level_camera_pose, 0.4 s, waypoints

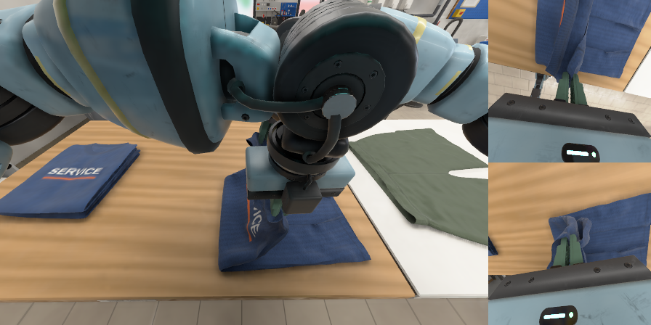R 52 238 358, -17 98 12, 99 17 4, 4. L 59 235 150, 1 99 12, 100 -1 4, 6. Base. Head 0 42. Camera 436, 0 67 74, 100 0 0
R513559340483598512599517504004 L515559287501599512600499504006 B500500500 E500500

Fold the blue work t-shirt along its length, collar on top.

R506559340484598513599516503002 L507559287500599511600499504004 B501471500 E498501
